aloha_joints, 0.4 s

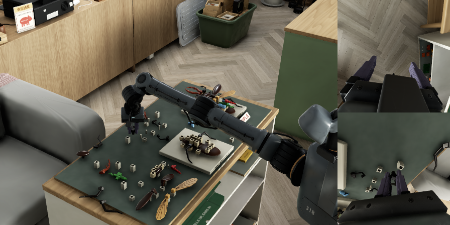R joints 121 57 110 25 65 56 -69, 300 -882 923, -12 -22 -97, 88 -48 0, 18. L joints 23 -10 -37 90 13 -115 26, 462 -37 707, 0 0 -100, 0 -100 0, 94. Torso joints 246. Base. Camera 1135 634 2110, -47 -70 -54, -84 55 2
[0.394, -0.182, -0.643, 1.578, 0.228, -2.010, 0.452, 1.00, 2.110, 0.988, 1.929, 0.444, 1.137, 0.983, -1.201, 0.19, 0.246, 0.000, 0.000, 0.000]

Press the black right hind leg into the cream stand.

[0.392, -0.183, -0.646, 1.581, 0.228, -2.012, 0.454, 1.00, 2.089, 0.687, 1.522, 1.024, 1.310, 0.654, -0.938, 0.00, 0.245, 0.000, 0.000, 0.000]
